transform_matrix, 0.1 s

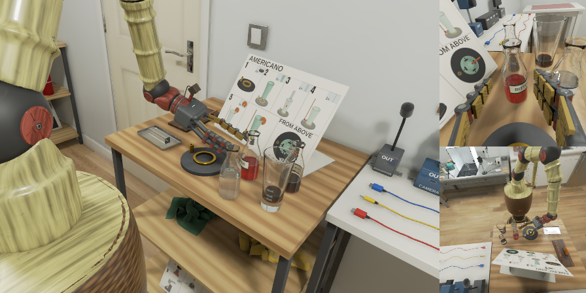R 559 -40 104, 20 -91 -36, -98 -20 -4, 72. Base. Camera -89 -466 535, 70 51 -50, 61 -79 6
matrix: 0.038 -0.978 0.203 0.559 -0.364 -0.203 -0.909 -0.040 0.931 -0.040 -0.364 0.104; gripper: 0.072
base: 0.000 0.000 0.000

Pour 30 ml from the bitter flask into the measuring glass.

matrix: 0.096 -0.952 0.290 0.551 -0.298 -0.305 -0.905 -0.036 0.950 0.001 -0.313 0.085
